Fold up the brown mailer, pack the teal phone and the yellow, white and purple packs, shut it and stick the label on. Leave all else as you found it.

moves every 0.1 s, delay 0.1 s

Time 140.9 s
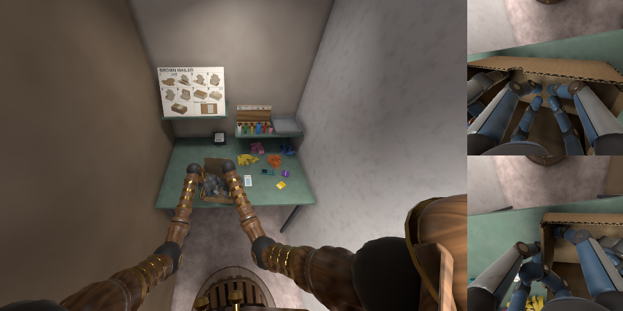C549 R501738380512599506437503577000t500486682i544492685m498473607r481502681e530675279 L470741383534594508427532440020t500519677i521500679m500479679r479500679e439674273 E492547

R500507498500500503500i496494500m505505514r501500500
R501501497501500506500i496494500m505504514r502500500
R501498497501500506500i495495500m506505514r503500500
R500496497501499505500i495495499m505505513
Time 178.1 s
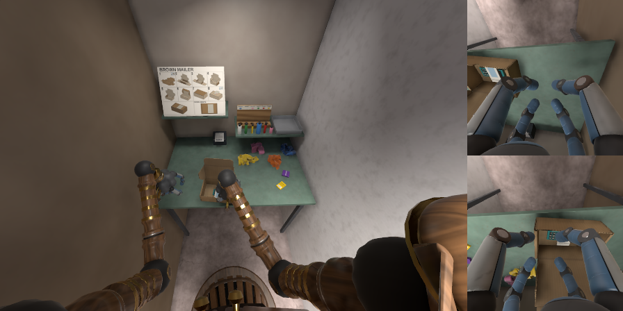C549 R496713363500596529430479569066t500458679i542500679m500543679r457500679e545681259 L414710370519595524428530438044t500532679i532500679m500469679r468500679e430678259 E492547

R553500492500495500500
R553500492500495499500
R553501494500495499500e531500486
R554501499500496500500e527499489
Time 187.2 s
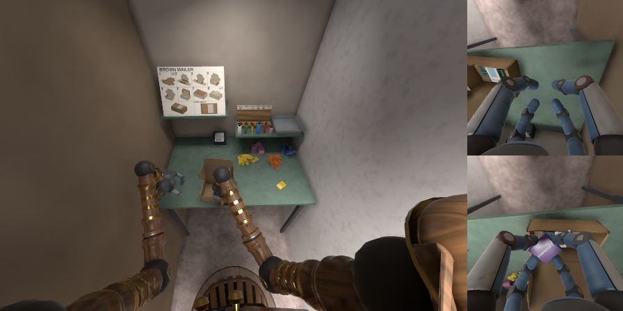C549 R486715366502597524434484574046t500468679i533500679m500534679r466500679e534679263 L414710370519595524428530438044t500532679i532500679m500469679r468500679e431678259 E492547

R481518531494500501500
R489523527493500502500
R494527519492500502500
R499528510491500502500
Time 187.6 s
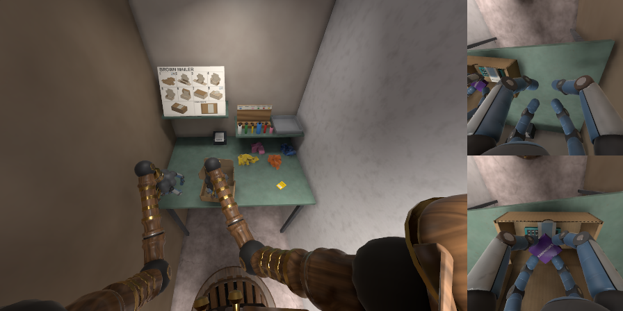C549 R476724378502599513436491576046t500468679i533500679m500534679r466500679e518671275 L415710370519595524428530438044t500532679i532500679m500469679r468500679e431678259 E492547

R502526504492500501500
R503520501495500501500
R502512499497499501500
R502505499
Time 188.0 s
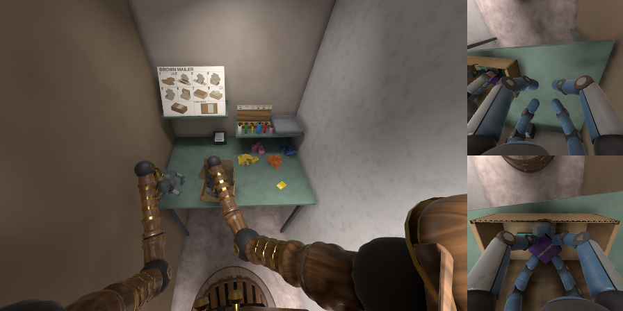C549 R475735380501600501436500577046t500468679i533500679m500534679r466500679e514667283 L415710370519595524428530438044t500532679i532500679m500469679r468500679e431678259 E492547

hold
hold
Rt500505499i493500498m500493498r506500498
Rt500499500i499500500m500499500r501500500
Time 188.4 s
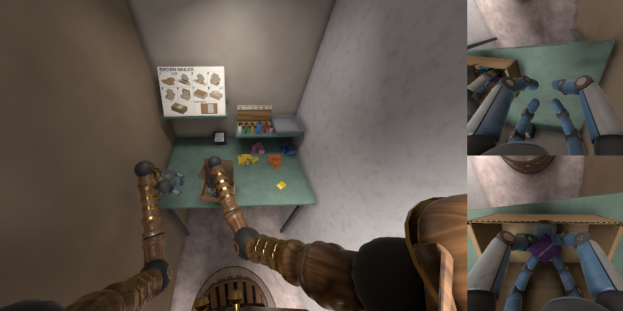C549 R475736381500600500435500576047t500467679i533500679m500534679r466500679e514666283 L414710370519595524428530438044t500532679i532500679m500469679r468500679e431678259 E492547

Ri501500500m500501500r499500500
Rt500499500i502500500m500502500r499500500
Rt500498500i502500500m500502500r498500500
Rt500497500i503500500m500503500r497500500
Rt500490499i510500499m500509499r492500499
Rt500483499i517500499m500516499r487500499
Rt500481499i520500499m500519499r485500500
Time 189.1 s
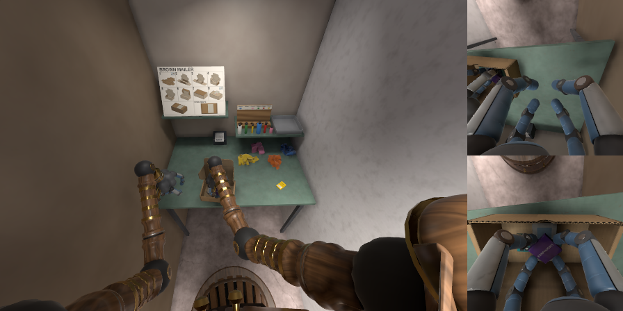C549 R475737381500600500435500576056t500462679i537500679m500538679r462500679e514666283 L414710370519595524428530438044t500532679i532500679m500469679r468500679e431678259 E492547

Rt500490500m500511500
Rt500500501i503500501m500503501r492500501
Ri498500501
Rt500503500i497500501m500498500r496501500
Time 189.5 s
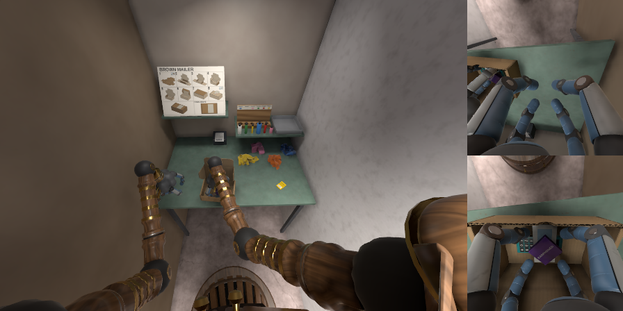C549 R475737380500600500435500576088t500446679i554500678m500554678r448500679e514667283 L414710370519595524428530438044t500532679i532500679m500469679r468500679e431678259 E492547

Ri497500500m500497500r498501500
hold
Rr500501500
R501496499501500500500r501500500
R501491499502500500500
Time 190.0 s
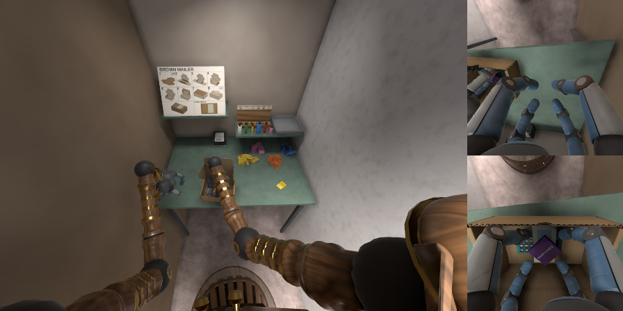C549 R475737380500600500435500576082t500449679i551500679m500551679r445500679e514667283 L414710370519595524428530438044t500532679i532500679m500469679r468500679e431678259 E492547

R501482498506500500500r503500500
R501469497513500499500r504500500e507510479
R500462487516500499500
R499462473514500499500
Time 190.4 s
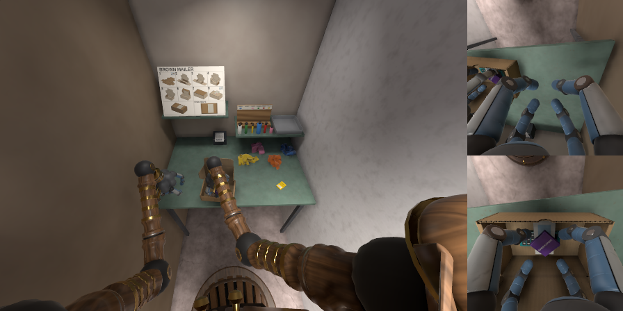C549 R475729380501599511435492576082t500449679i551500679m500551679r448500679e517670277 L415710370519595524428530438044t500532679i532500679m500469679r468500679e431678259 E492547

R507469465511499499500
R521477466507497499500
R536487473504494499500
R548495483501492499500
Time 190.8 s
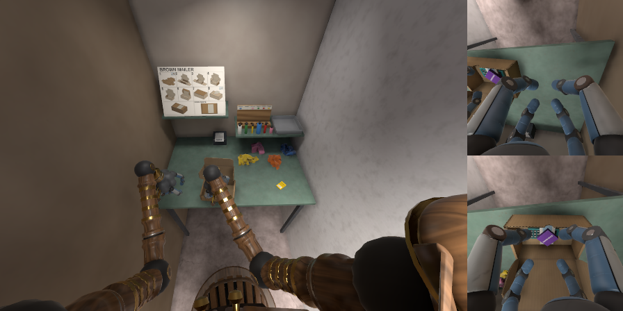C549 R479714368501596528433480572082t500449679i551500679m500551679r449500679e531678264 L415710370519595524428530438044t500532679i532500679m500469679r468500679e431678260 E492547

R554500490499491500500
R556501492499491500500
R556501491499492500500
R555501491499491500500
